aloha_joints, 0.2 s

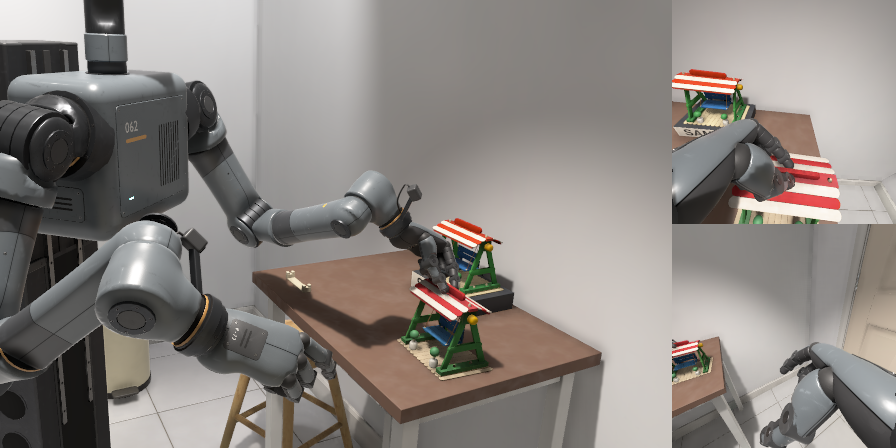R joints -7 23 23 132 61 -85 25, 469 -300 192, 5 64 -77, 100 -8 0, 50, tips 17 1 124, 28 92 125, 6 44 75, -13 40 67. L joints 16 25 -27 111 -2 -81 112, 623 174 141, 48 -45 -76, -50 -85 19, 0, tips 16 -37 124, 24 -56 125, 6 -45 65, -13 -42 58. Torso joints 656. Base. Camera 666 -935 579, -22 93 -29, 97 24 5
[0.275, 0.428, -0.465, 1.932, -0.044, -1.420, 1.953, 0.00, 0.016, -0.037, 0.124, 0.024, -0.056, 0.125, 0.006, -0.045, 0.065, -0.013, -0.042, 0.058, -0.127, 0.395, 0.395, 2.299, 1.066, -1.479, 0.441, 0.52, 0.017, 0.001, 0.124, 0.028, 0.092, 0.125, 0.006, 0.044, 0.075, -0.013, 0.040, 0.067, 0.656, 0.000, 0.000, 0.000]

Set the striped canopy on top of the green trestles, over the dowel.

[0.274, 0.429, -0.462, 1.938, -0.042, -1.425, 1.951, 0.01, 0.017, -0.034, 0.124, 0.024, -0.059, 0.125, 0.006, -0.044, 0.065, -0.013, -0.042, 0.058, -0.128, 0.395, 0.395, 2.299, 1.066, -1.479, 0.441, 0.52, 0.017, 0.001, 0.123, 0.028, 0.092, 0.126, 0.006, 0.044, 0.075, -0.013, 0.040, 0.067, 0.656, 0.000, 0.000, 0.000]
